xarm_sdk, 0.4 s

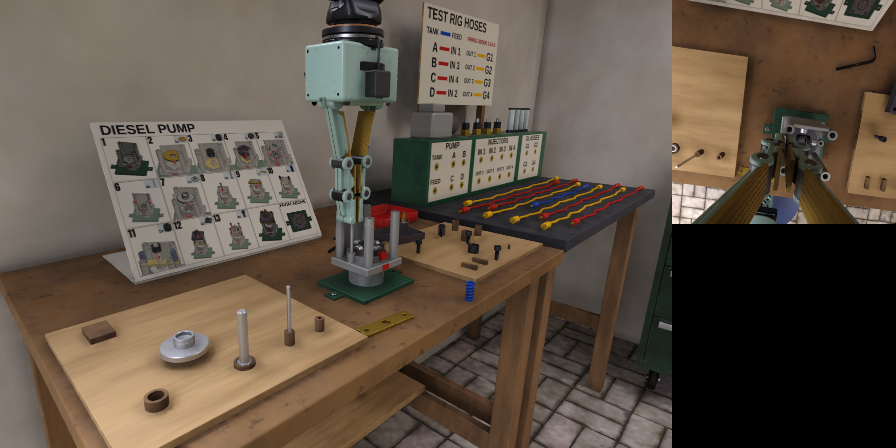R 612 -29 130, 0 0 -100, 3 -100 0, 3. Camera 141 435 283, 71 -65 -26, -68 -74 1
arm.set_servo_cartesian([611.8, -29.5, 130.3, -180.0, 0.0, 1.5])
arm.set_gripper_position(15)

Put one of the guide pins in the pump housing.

arm.set_servo_cartesian([611.8, -29.4, 123.6, -180.0, -0.1, 1.5])
arm.set_gripper_position(0)
